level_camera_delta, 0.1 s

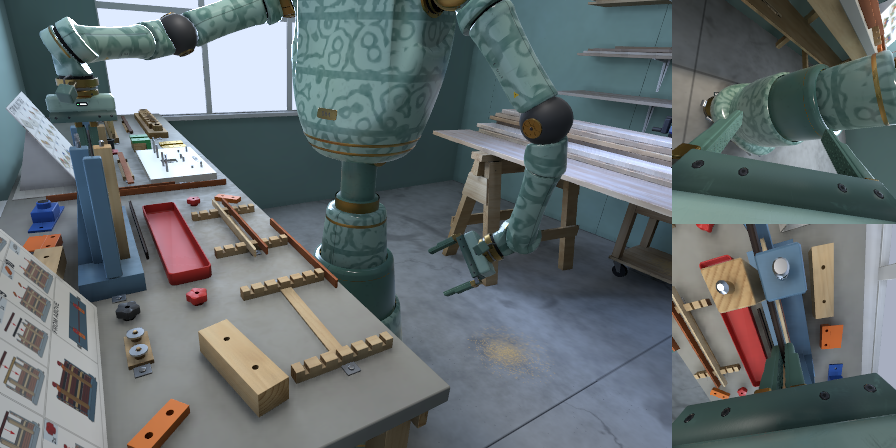R -484 226 825, 0 100 1, -87 1 -50, 5. L 294 519 933, -75 62 24, -23 -58 78, 110. Base. Camera 1258, 2 39 92, 100 -4 0

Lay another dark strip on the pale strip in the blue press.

R500546501499500501495 L500500500 B500500500
